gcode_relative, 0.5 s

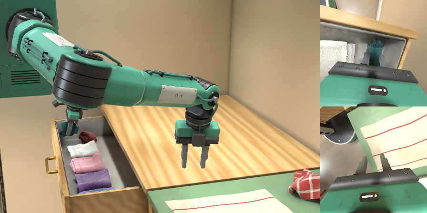R 471 -431 320, -2 16 -99, 98 -18 -5, 40. L 205 589 74, -24 19 -95, 0 98 20, 20. Base. Camera 75 -1536 846, 25 92 -30, 96 -26 0

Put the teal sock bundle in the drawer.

T2 G91 G1 X-4.0 Y0.9 Z-24.0 A0.0 B0.0 C0.0 S18.4
